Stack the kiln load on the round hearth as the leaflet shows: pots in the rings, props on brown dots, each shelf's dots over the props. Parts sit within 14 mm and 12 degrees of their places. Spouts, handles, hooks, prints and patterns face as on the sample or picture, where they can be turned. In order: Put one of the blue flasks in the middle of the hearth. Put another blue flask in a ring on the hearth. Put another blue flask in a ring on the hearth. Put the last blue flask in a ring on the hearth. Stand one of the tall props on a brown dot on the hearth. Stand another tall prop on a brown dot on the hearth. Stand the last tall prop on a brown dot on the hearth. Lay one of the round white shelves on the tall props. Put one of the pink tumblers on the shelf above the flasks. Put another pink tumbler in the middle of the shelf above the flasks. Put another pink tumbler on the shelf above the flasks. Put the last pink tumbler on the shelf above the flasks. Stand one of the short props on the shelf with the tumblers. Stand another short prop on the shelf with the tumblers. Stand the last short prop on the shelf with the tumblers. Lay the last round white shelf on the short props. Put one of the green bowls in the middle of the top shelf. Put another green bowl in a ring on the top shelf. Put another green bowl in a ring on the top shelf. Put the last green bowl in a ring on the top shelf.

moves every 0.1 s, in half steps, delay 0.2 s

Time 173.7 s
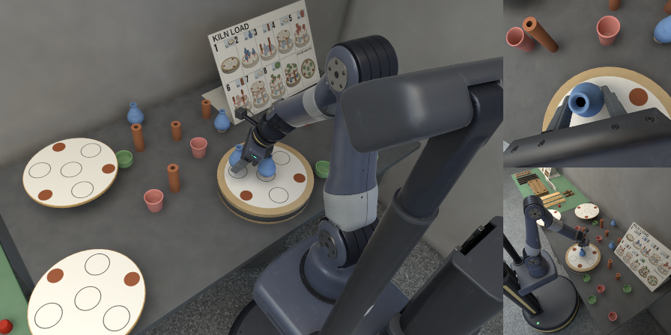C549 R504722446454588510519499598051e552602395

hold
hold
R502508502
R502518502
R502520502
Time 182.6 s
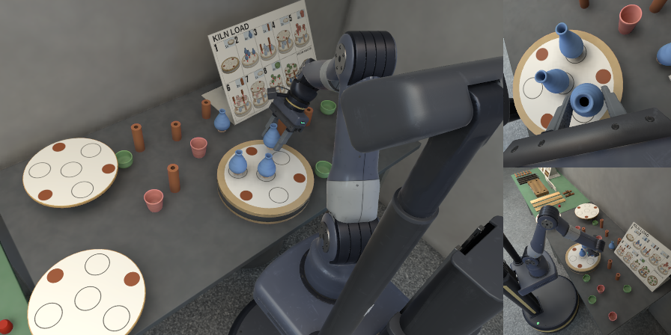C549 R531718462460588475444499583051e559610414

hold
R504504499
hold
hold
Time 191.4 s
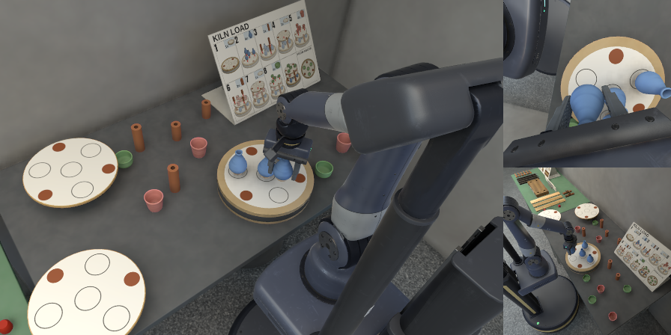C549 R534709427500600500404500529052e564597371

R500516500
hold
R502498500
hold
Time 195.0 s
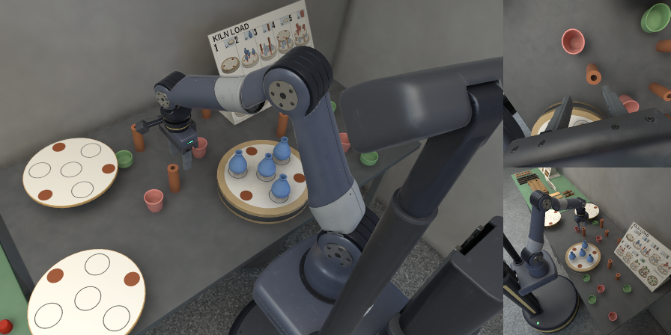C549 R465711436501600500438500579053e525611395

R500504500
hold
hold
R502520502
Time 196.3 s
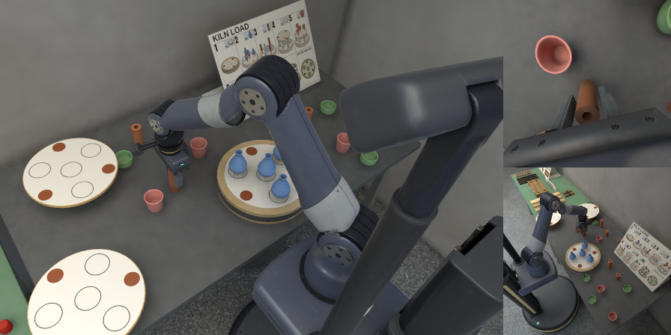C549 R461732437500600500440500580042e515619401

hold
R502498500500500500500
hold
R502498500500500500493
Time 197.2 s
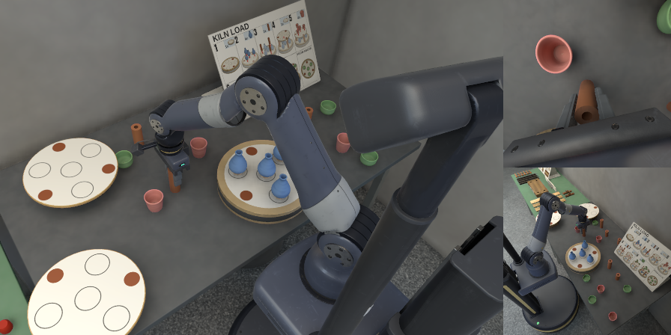C549 R461731437500600500440500580030e515619400

R555438487500508500500
R578440482500510500500
R592448478500510500500
R600458477500512500500
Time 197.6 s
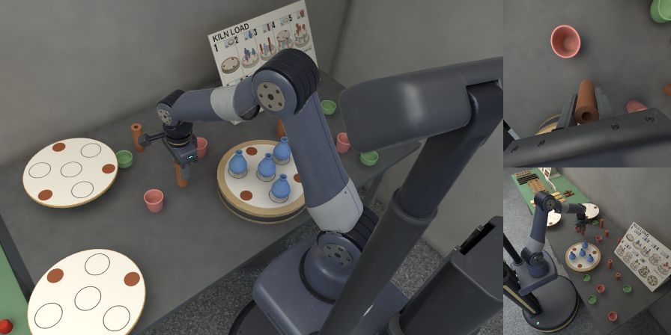C549 R469721435500600501444499583030e522613397

R604466476500512500500
R604474476500512498500
R604480476500510498500
R598492477500510498500
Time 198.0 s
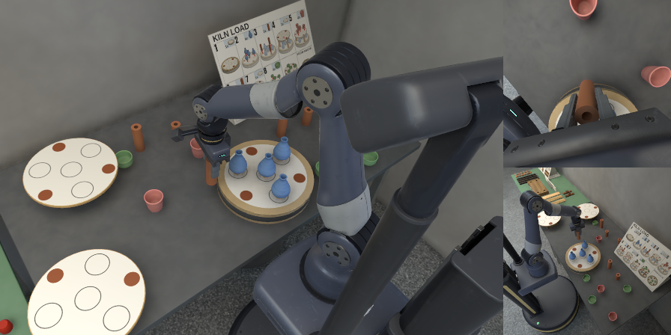C549 R490712429499600501451499587030e540603388

R586506479500510500500
R555516487500506500500
R527520494
R510514499
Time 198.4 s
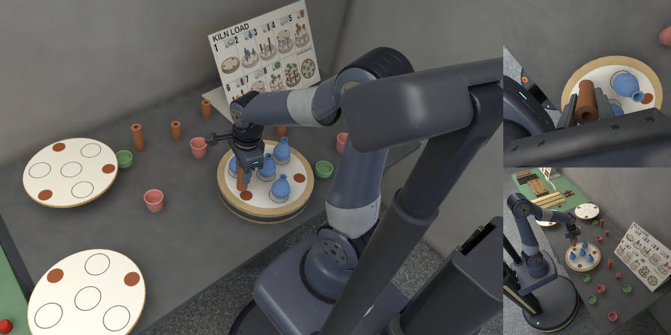C549 R508712425499600501457499590030e554598379

hold
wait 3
R500498502500502500500
R500500502
hold
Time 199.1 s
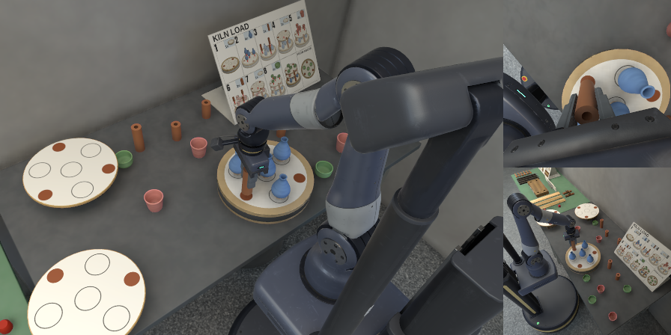C549 R512715424500600501458499591030e554598379

hold
hold
R500508500
R500516500
R502520500
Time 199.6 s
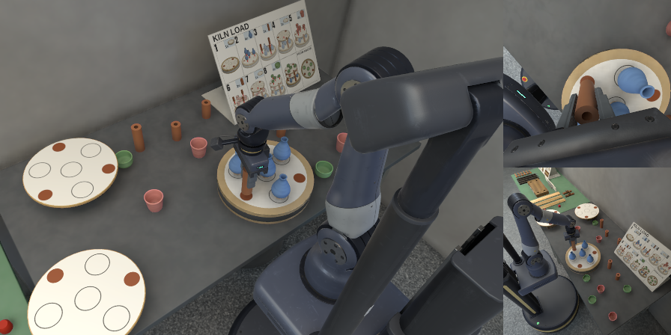C549 R512715424500600501459499591030e554598380

R502520500
R500514500
R500508500500500500518
hold
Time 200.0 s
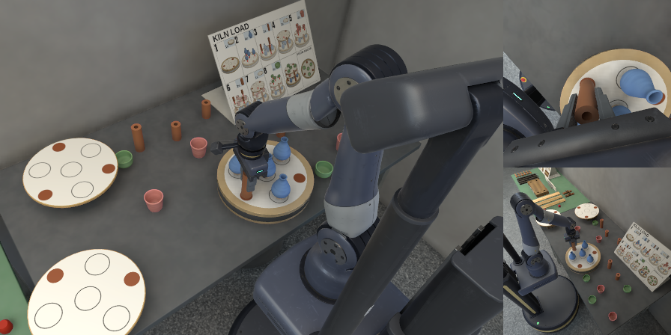C549 R512719424500600501459499591030e551599382

R502500500
hold
R502498500
R502482500
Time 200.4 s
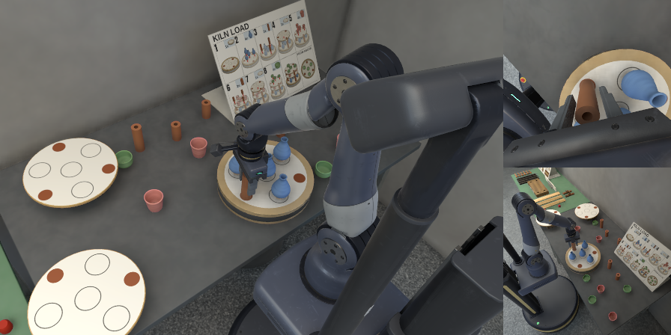C549 R512720424500600501459499591044e551599383

R500460500500500500506
R496430503
R489412510
R462426529499500504500
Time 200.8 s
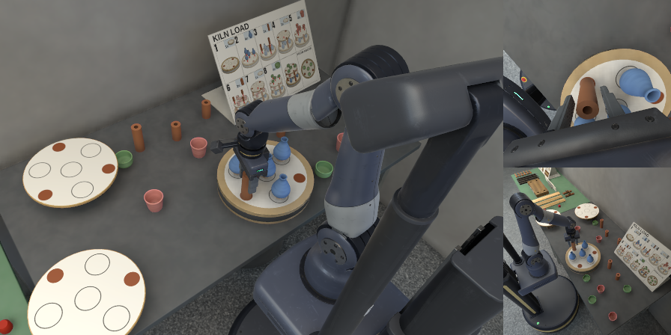C549 R512716424500600501459499591048e553598380

R432454549497500506500
R417476559495500507500
R411486562495500509500
R411492562497500508500
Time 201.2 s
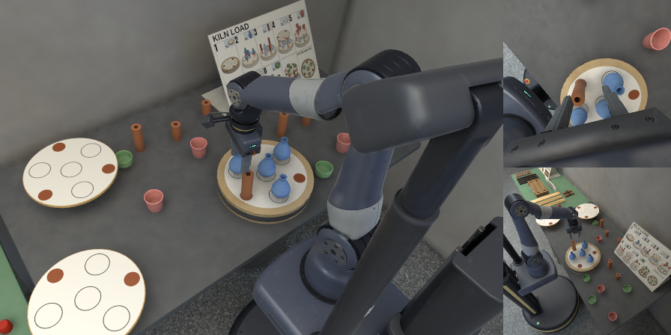C549 R503701430497600500459499591054e555598379

R411496560497500508500
R409498562497500508500
R409502562497500508500
R411506560497500508500
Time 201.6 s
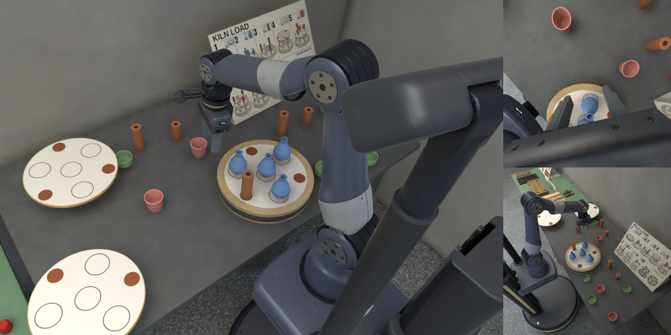C549 R486698442493600497459500591054e542603392

R409508558497500510500
R411510558497500510500
R411516558497500508500
R411522556497500508500
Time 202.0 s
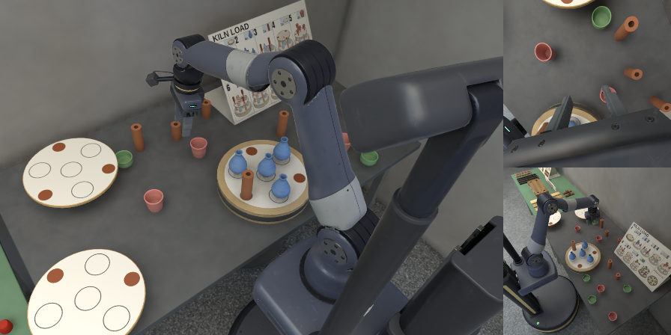C549 R464699457486599494458500591054e528613405

R414526552497500510500
R419536547497500510500
R427546540499500508500
R451542523
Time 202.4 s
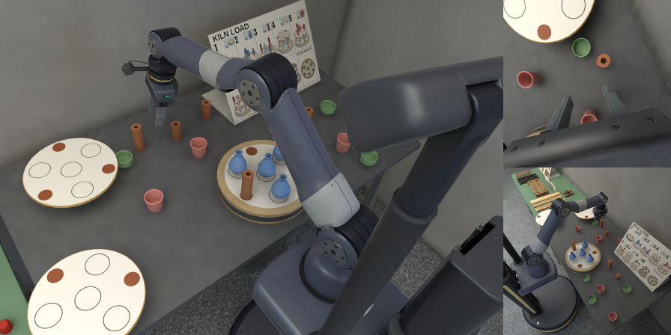C549 R444704470480598491458500591054e515630417

R475530507501500504500
R492514501
hold
hold
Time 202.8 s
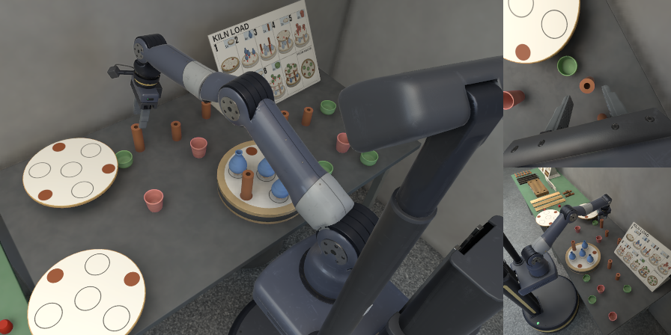C549 R433713475477597490458500591054e507646423

hold
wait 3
R504496499
hold
hold
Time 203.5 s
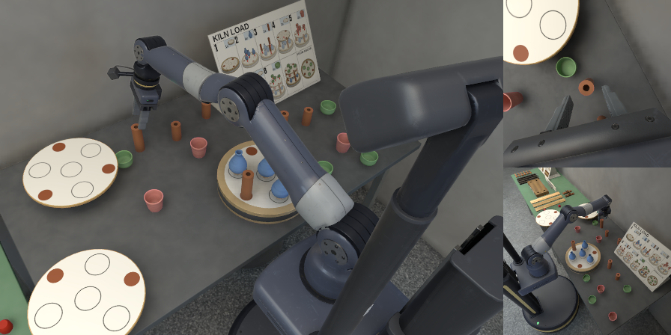C549 R432714475476597490458499591054e506646423

hold
R496522497
R489546493
R487566490
R485568490500500500489
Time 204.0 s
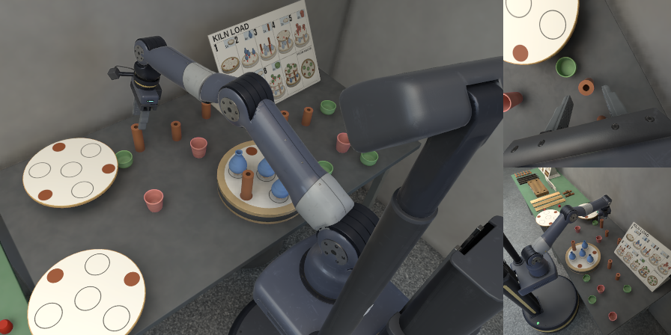C549 R432715475476597490458499591054e506647423

R489554493
R494532497
R498512498
hold
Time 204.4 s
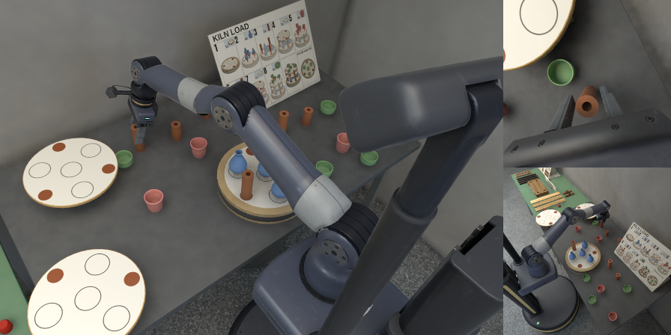C549 R428729474477597490458500591043e503653424

hold
R504498499500500500483
hold
R502498500
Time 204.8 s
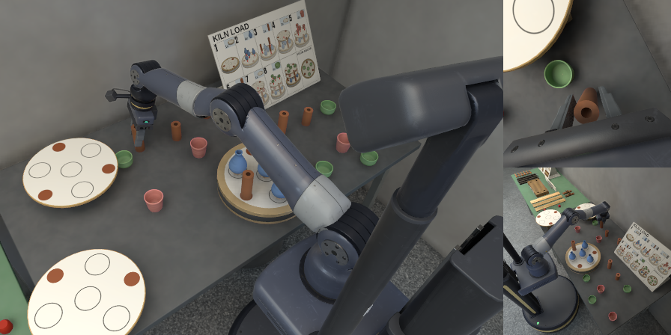C549 R428731473476597490458499591043e502654424

hold
R502498500500500500494
hold
R502496500
R502484500
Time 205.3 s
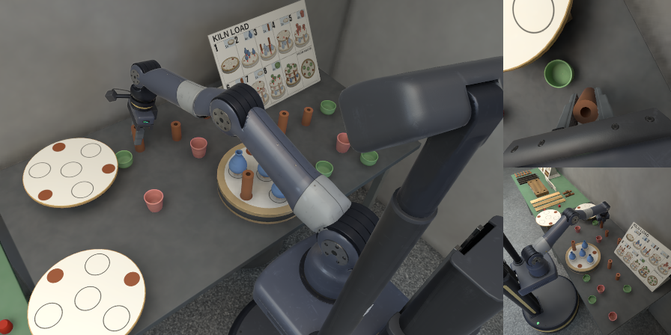C549 R428731474477597490458499591029e502654424

R504468499
R520446497500504500500
R542432496500508500500
R572438495500512502500
R594458494500516500500
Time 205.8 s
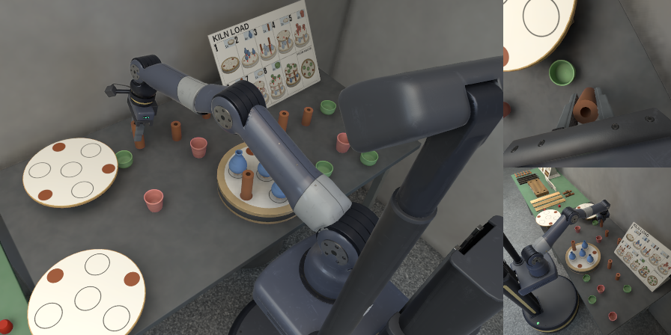C549 R429725473477597490459500591029e504650423

R606470492500520500500
R606476492500522500500
R608480492500524498500
R608482492498524498500
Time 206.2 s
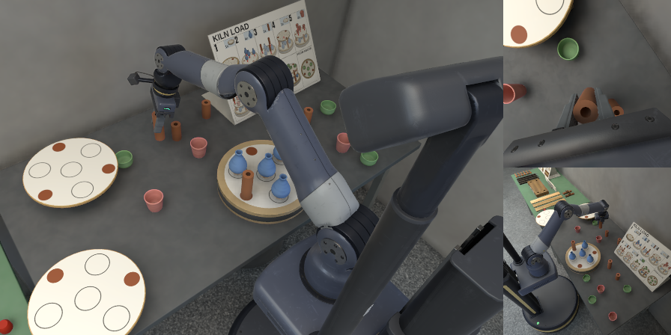C549 R448715472475596493470499595029e517630418

R606484492498524500500
R608486492500524500500
R608488492500522498500
R608490492500522498500
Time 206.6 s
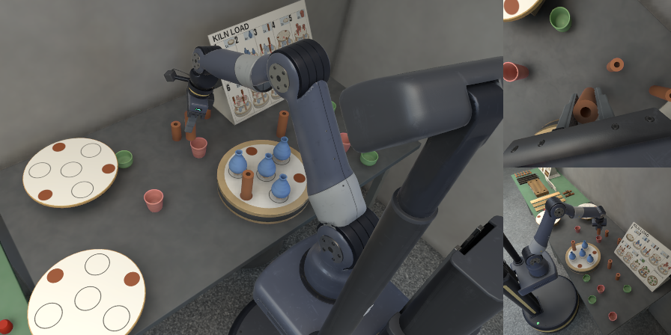C549 R468712471474596497486500599029e531616412

R606494492500524498500
R606498492500524500500
R600504493500520500500
R586510493500518498500
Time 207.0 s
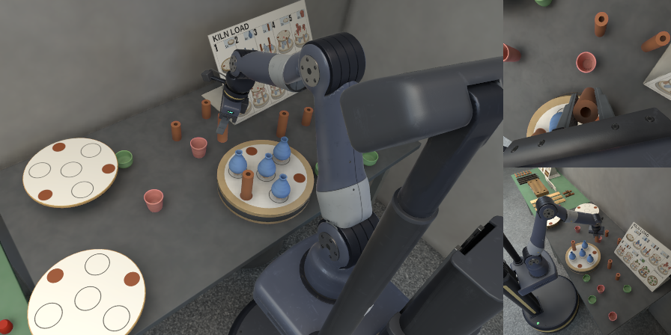C549 R494710469474597502506500600029e544608406

R558516494
R530518498500504500500
R512512498
R504502499
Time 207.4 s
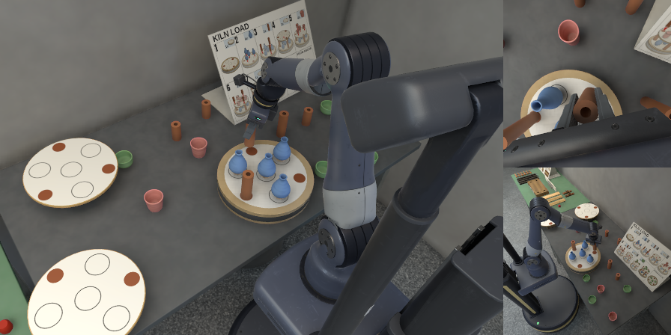C549 R512713467475597505519500598029e552605402

hold
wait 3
R500500500
hold
hold
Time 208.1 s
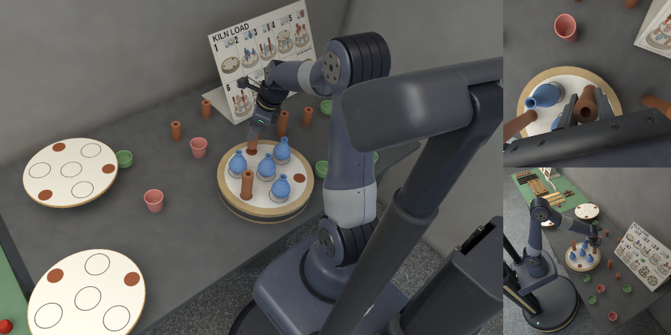C549 R514714467474597505519500598029e552605403

R500498498
hold
hold
R502506500
R502516500
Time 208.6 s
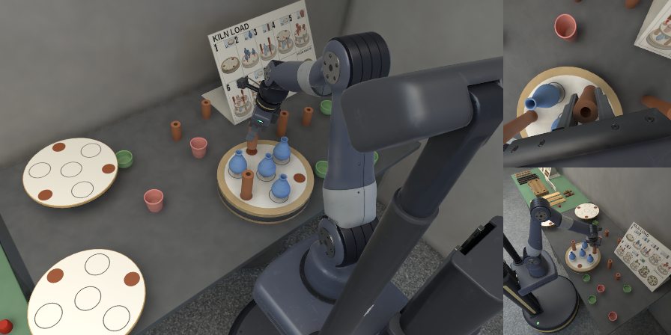C549 R514714467474597505519500598029e552605403

R500522500
R500520500
R502514498
R502508498500500500519
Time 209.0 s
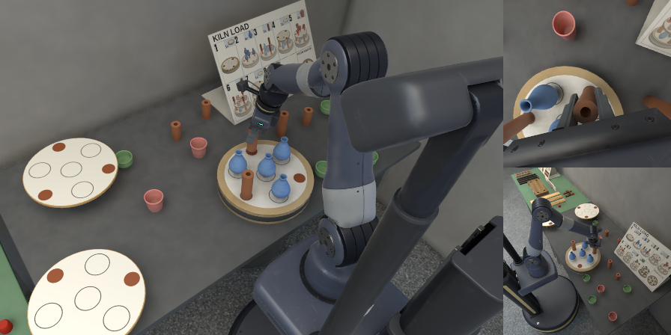C549 R514717467474597505519500598029e551606405

hold
hold
hold
R502496500
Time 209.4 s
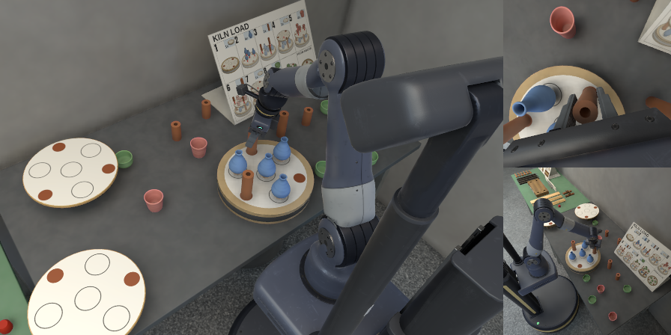C549 R514720467474597505519500598039e551606406

R504484499
R510468499
R516442496
R524422499500502498506
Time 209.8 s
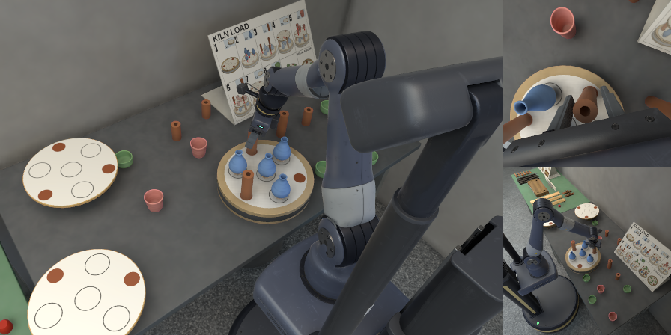C549 R514719467474597505519500598048e551606405

R537428519499506494500
R548450546496508488500
R557480567494512485500
R557504577494514485500
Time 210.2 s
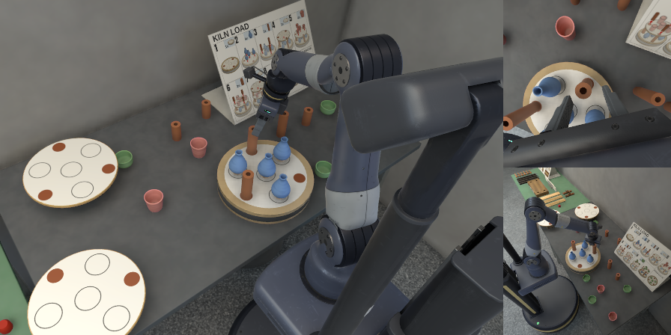C549 R519704468476597506521499598054e555602398

R555520579496514482500
R553530578496514482500
R547540568496514484500
R542546561496512484500
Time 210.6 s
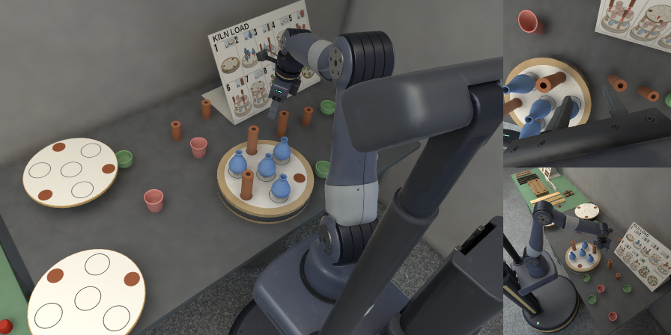C549 R532703485489599503531500595054e555607409

R525540537499508490500
R512530517499504494500
R504514503
hold
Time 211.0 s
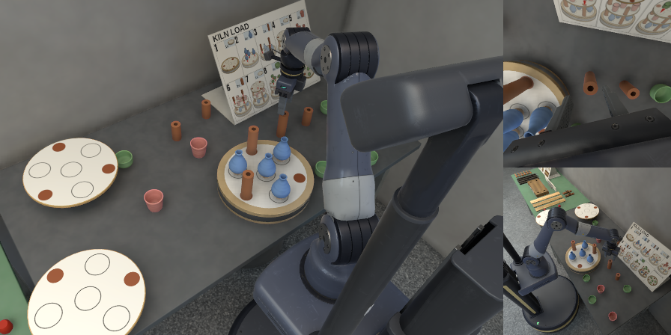C549 R540713497499600500539500592054e555616423

hold
hold
R500522500
R500546500
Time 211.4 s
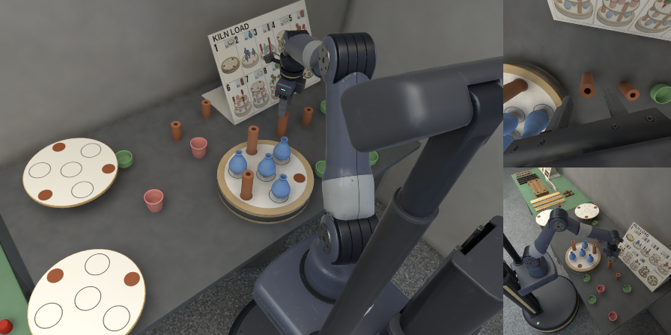C549 R541715498501600500540500592054e554617424

R500562498
R502564498500500502489
R502554498
R502532498
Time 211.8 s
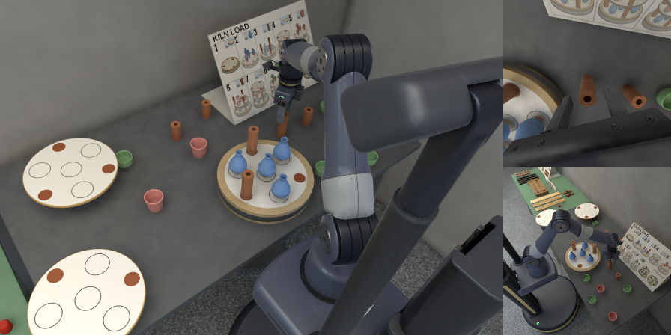C549 R541721498501600500540500592054e554620428

R500512498502500500500
hold
hold
R500500500500500500483
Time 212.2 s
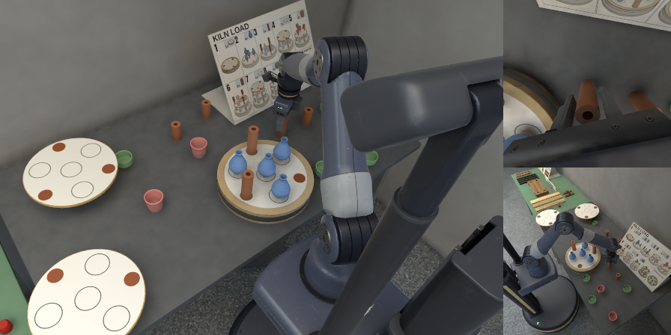C549 R541732498500600500540500592043e553623431

hold
hold
R502498498
R502498498500500500493
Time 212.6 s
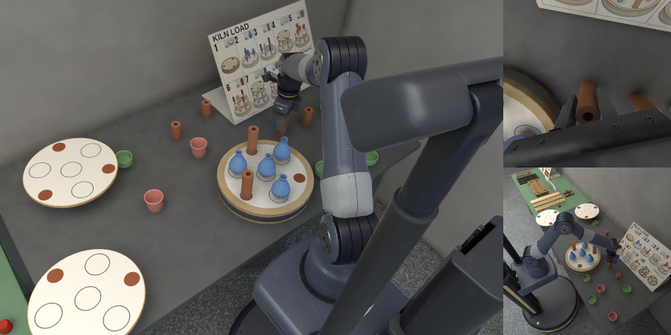C549 R541732498500600500540500592035e553623431

hold
R500496500500500500504
R500486500
R502470498
R503444492
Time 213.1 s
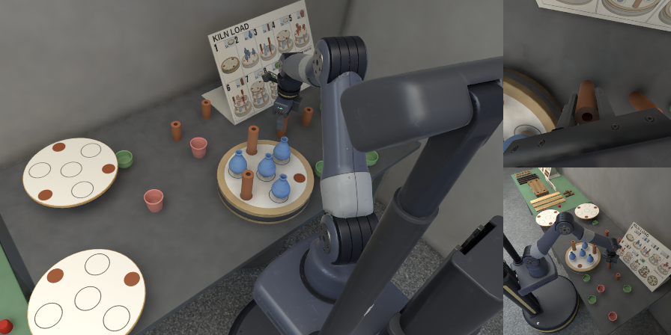C549 R541732498500600500540500592030e553623431

R504422483
R506414467
R508412453
R512418440
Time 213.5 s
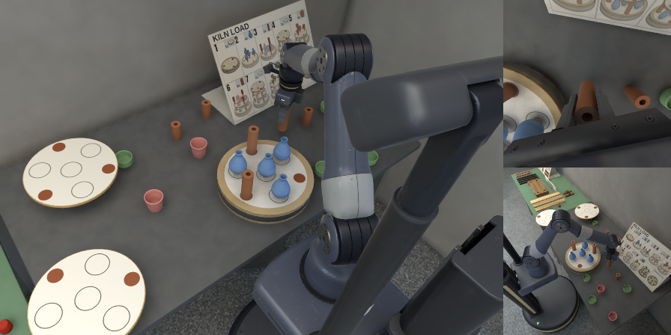C549 R541721497500600501540500592030e554618425

R515426429
R516436421
R515444413
R516458409
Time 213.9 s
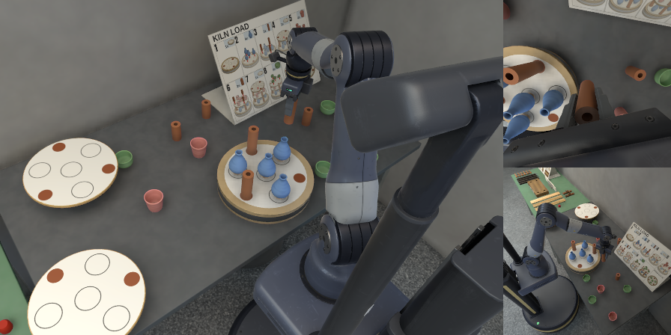C549 R543703484500600501540499592030e557607409

R518470405
R519490403
R518510405
R515538415
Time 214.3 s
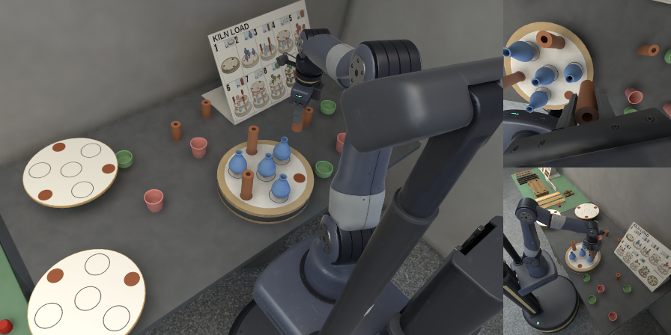C549 R547694464500600501540499592030e561599389

R513562430
R510574454
R505572475
R503556490
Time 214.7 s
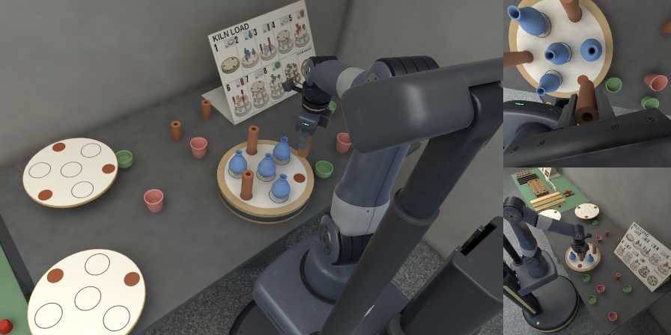C549 R550702446500600501540499592030e564597376

R501534496
R500514500
hold
R500498500
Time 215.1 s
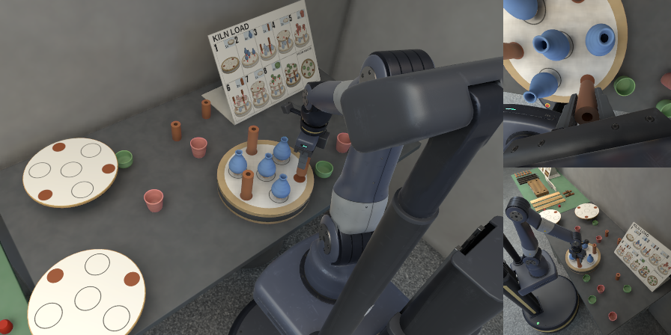C549 R551714442500600500540500592030e563598382

hold
R502500500
R502508500
R500516500
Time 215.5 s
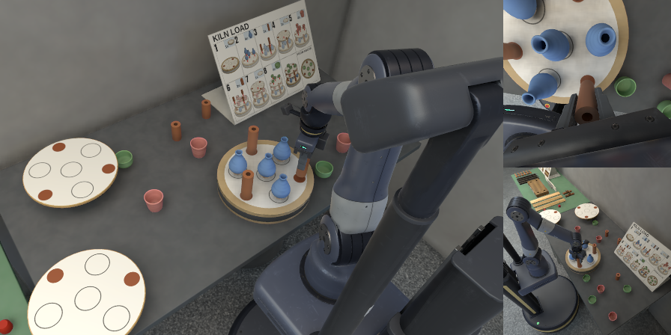C549 R550715442500600500540500592030e562598382

R500520500
R500520500
R502516500
R500508500500500500518
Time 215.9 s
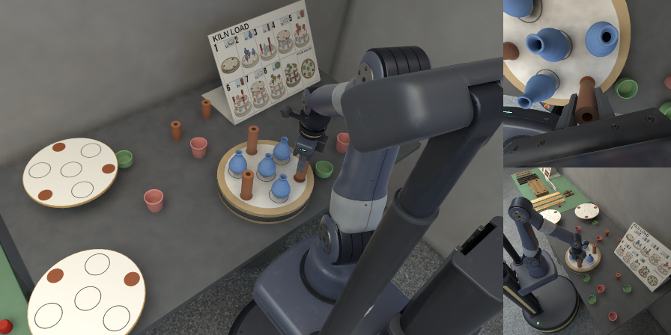C549 R551717442500600500540500592030e562598385

R500504500
hold
hold
R502496500
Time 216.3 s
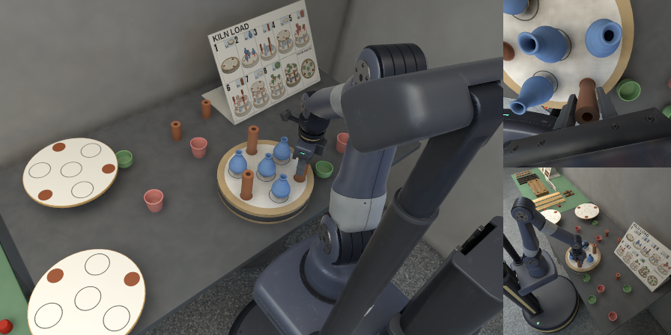C549 R551720442500600500540500592039e561599387

R500480500
R500460500
R498432500
R492412499502500500488
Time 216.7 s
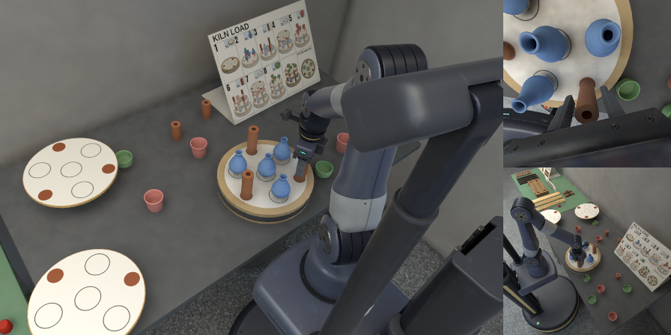C549 R551719442500600500540500592048e562599386

R462424487504498499500
R432454471508496499500
R423484450512496500500
R427500433514494502500
